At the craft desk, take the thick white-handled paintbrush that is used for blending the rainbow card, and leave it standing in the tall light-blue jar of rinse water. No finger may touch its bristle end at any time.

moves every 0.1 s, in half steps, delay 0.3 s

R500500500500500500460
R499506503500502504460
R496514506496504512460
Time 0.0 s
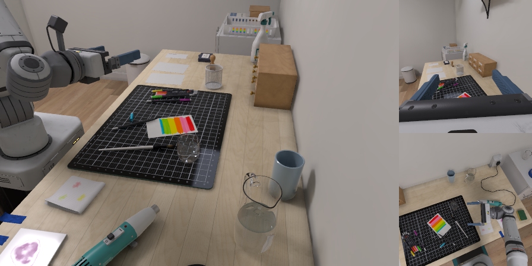C535 R450559423551507586586490450110e362515433

R493526511493508522460
R492536514492512531460
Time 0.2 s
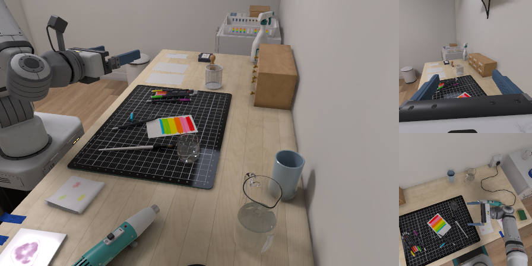C535 R450559423551507586586490449109e362515433

R490542514490514536460
R488544515490514536460
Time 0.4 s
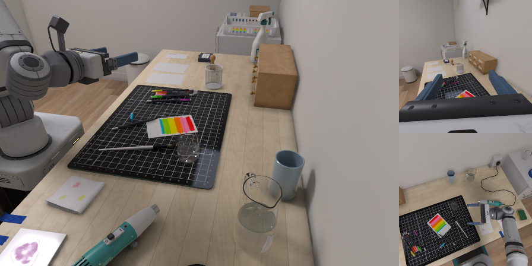C535 R450561424552511584585493448091e361515434

R488546513487514535467
R488548513487516535500
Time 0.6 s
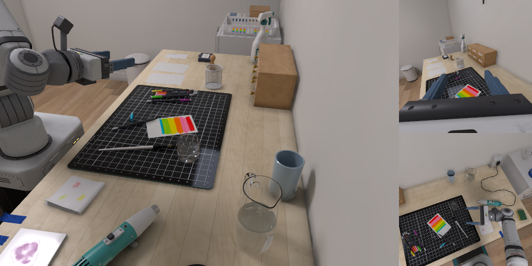C535 R449565426554519582583502444073e359514437

R488550513487518535500
R486552514487518533500
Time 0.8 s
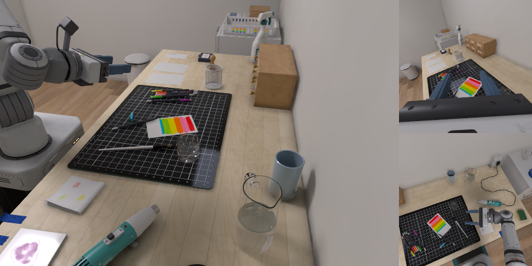C535 R448569427555529578579510440055e356513440

R485554512485518533500
R487554511484518532500
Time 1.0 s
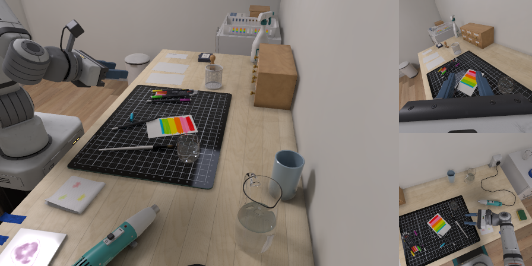C535 R447574428556539573574516435037e354513442

R485556512484518532500
R485560512483520530500
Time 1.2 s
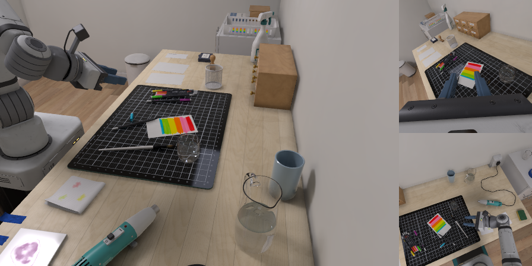C535 R445580430555549568568521430036e351513445

R485562510481522528500
R486564509480522527500
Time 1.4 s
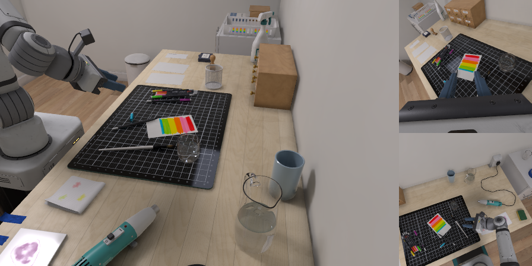C535 R444585431553558561560525424036e348513448

R486568509478522527500
R486574509477522525500
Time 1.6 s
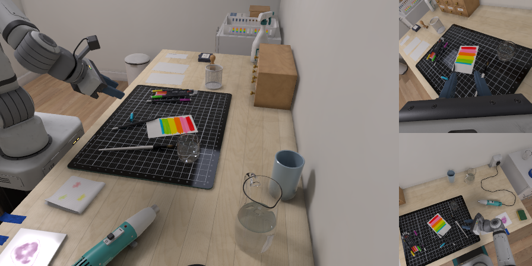C535 R443592432551567554552526419036e346513450

R486578509476522522500
R488584509475524520500
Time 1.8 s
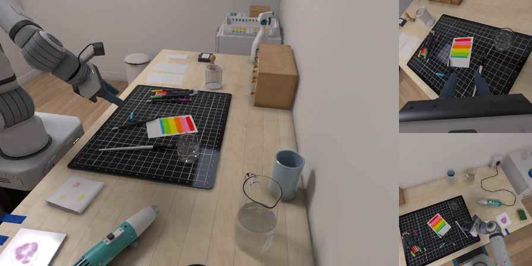C535 R441598433548575545543525413036e344513451

R492592507472524517500
R496598506473524512500
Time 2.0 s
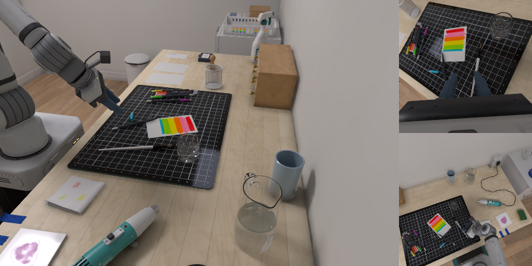C535 R440606434544582535534521408036e343513451

R500594504476522509500
R503584501481518505500
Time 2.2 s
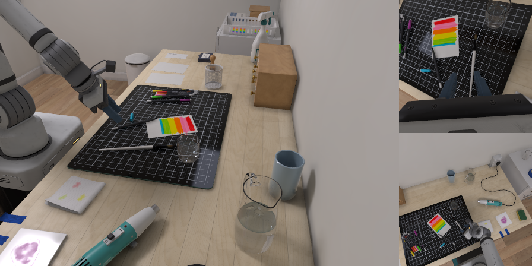C535 R439615435541588524525515404036e343513450

R504568500489512504500
R503554501496506506500
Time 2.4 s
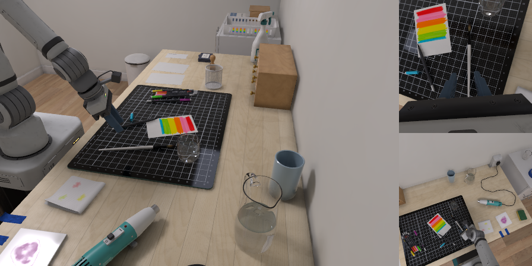C535 R439625435539591512516506402036e346513449

R503534501498502507500
hold
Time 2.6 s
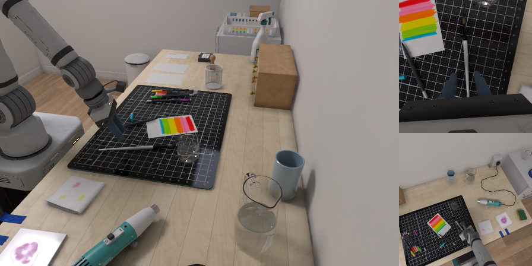C535 R439633435538592504510500401036e352513447

hold
hold
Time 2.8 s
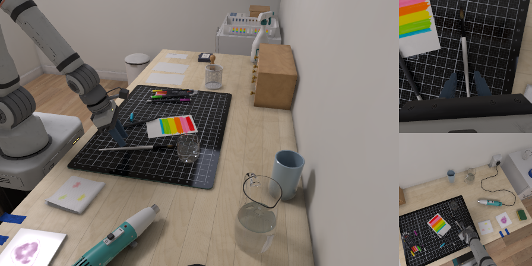C535 R439638436536593503509500400036e358513446

hold
R503516497500500500489
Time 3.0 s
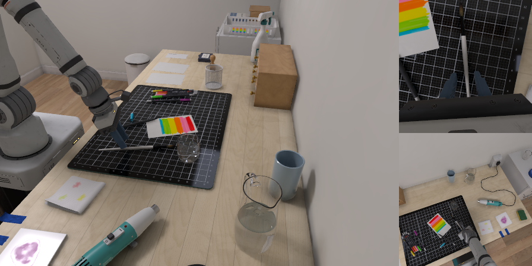C535 R440639436535594503509499400036e361513445

R507530495
R508532497
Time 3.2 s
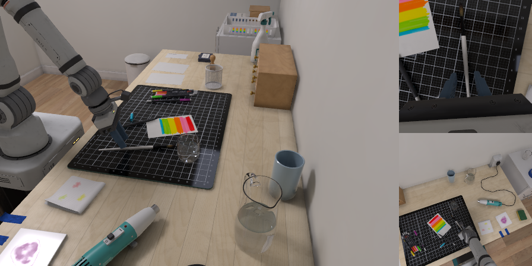C535 R440639436535594503509499400036e361513445

R504520499
R500508500
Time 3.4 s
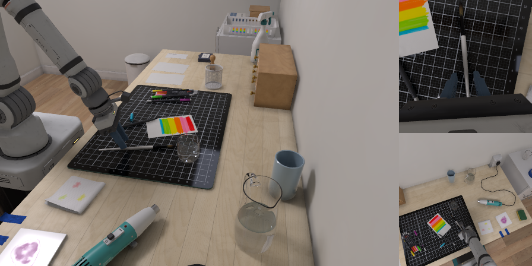C535 R440641435535594503509499400029e362514445

hold
R500500500
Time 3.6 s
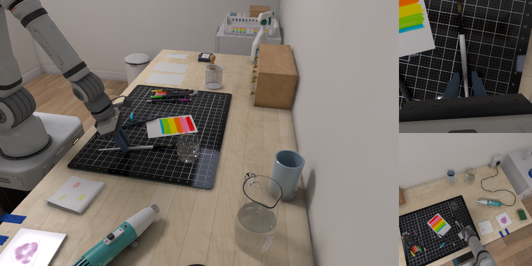C535 R441644435534594503509500400025e366514444

R500500500500502500475
hold
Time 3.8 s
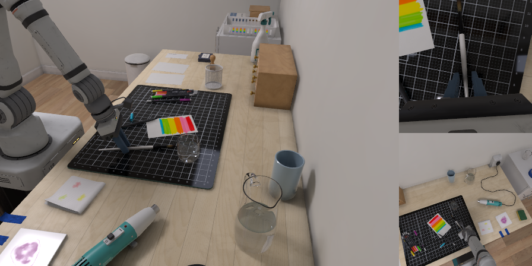C535 R441645435535594503509499400025e367515444

hold
hold
hold
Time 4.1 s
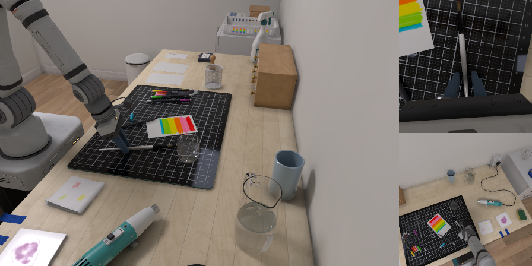C535 R441645435535594502508500400025e367515444

hold
hold
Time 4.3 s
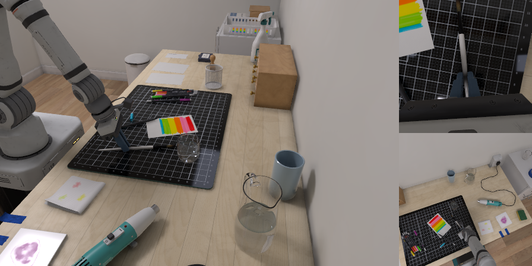C535 R441645435535594502508500400009e367515444

hold
R502482499
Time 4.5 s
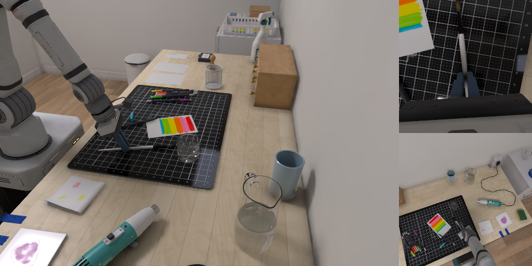C535 R441645435535594502508500400008e368515444

R504462499500498500500
R508440497496494501500
R514426493491490505500
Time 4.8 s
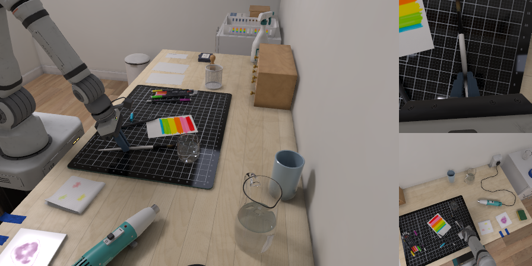C535 R441645435535594502508500400008e368515444

R524414485482484509500
R533410479474480512500
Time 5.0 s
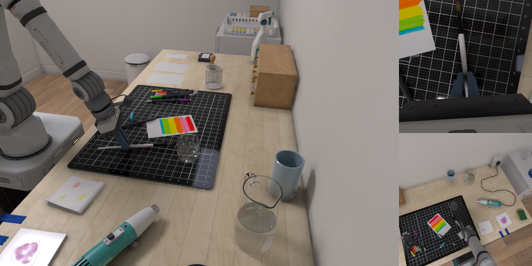C535 R441641435535594502508499400008e364514445

R542412476471476513500
R549416471471476513500
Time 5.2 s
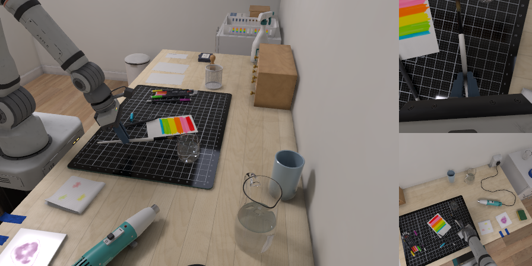C535 R442634434533594501512497401008e359513446

R557422468472476510500
R560426467472476510500
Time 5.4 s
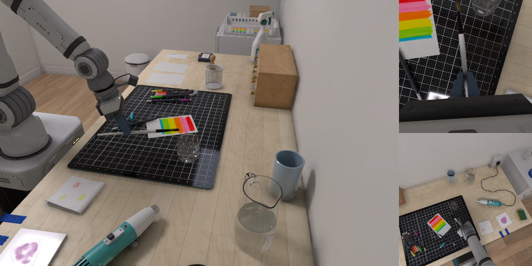C535 R445625432530595495519489402008e355513447

R566432465471474513500
R572434463471474513500
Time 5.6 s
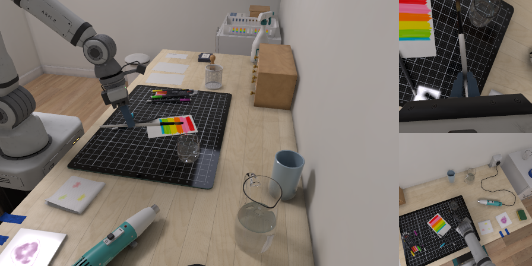C535 R450616430526596488528480406008e356513447

R575440461470476511500
R577444461472476510500
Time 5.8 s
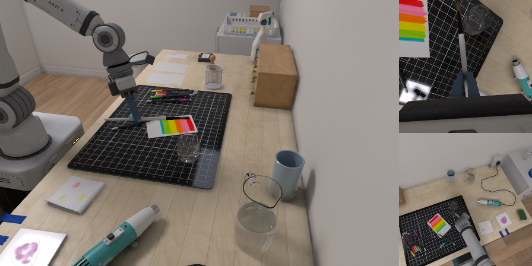C535 R456608426524595480536473411008e359513447

R581448459470474511500
R583452459470474511500
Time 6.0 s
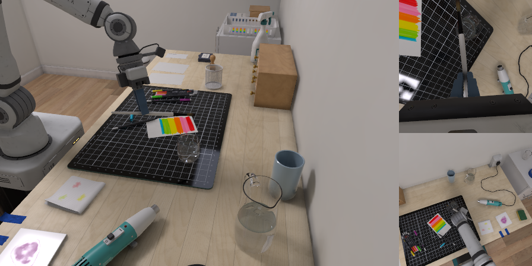C535 R463602422521594473546466418008e365514446

R585456458470476511500
R587460457472476510500
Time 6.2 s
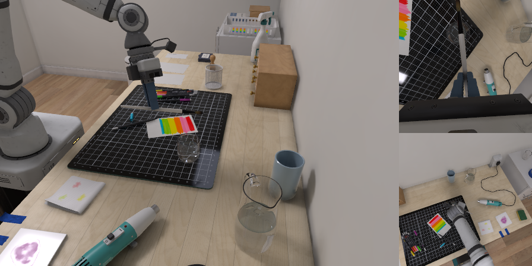C535 R471596418520592465554460426008e371515446

R588464457470474511500
R588466457470474511500
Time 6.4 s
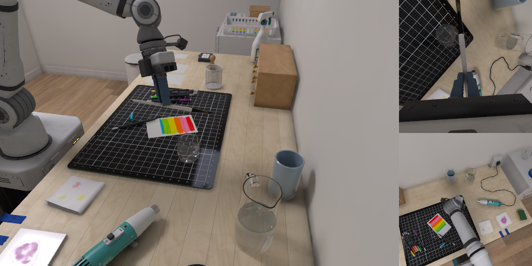C535 R479591414520588458562455436008e378517446

R590470456470474511500
R592474455470476511500
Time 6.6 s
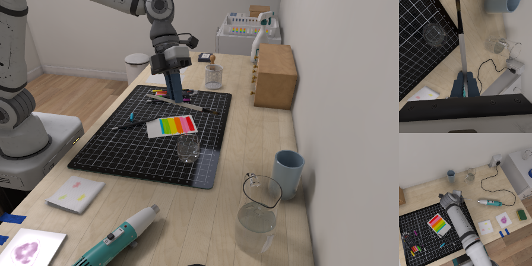C535 R488586410520585451569452446008e386520445

R592476455470476511500
R593478457472474510500
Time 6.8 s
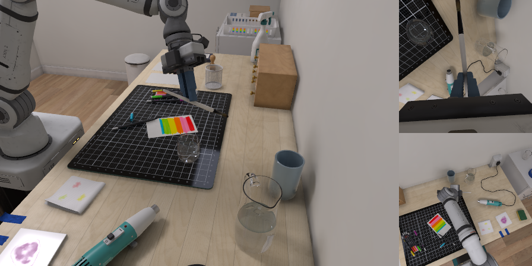C535 R497583405521580444576450457008e393523445

R595482456472474510500
R597486456470474511500
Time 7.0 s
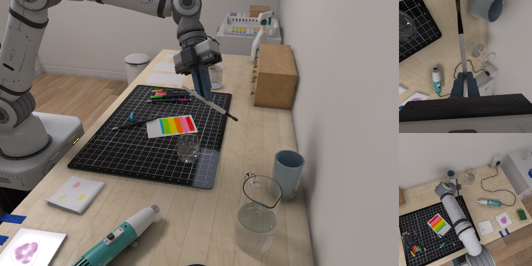C535 R504581402522577440580450466008e401528444

R597492456470474511500
R595494456470474511500
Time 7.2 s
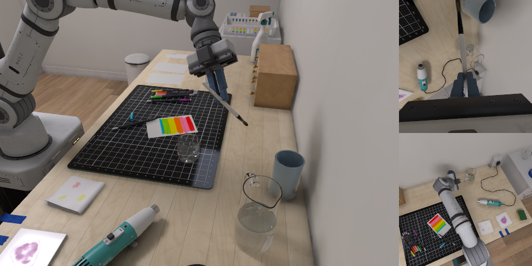C535 R515578397525570433585451481008e409533443

R588496461471476509500
R581500466475478507500
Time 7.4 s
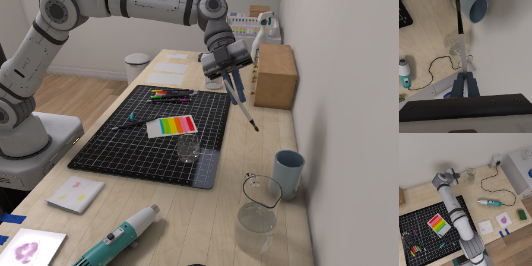C535 R525576392528564429589454493008e417540442

R564500472481482507500
R549502478485486506500
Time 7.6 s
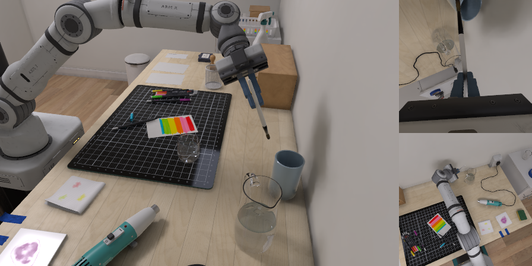C535 R535576388532558425591458506008e424548440

R527500488
hold
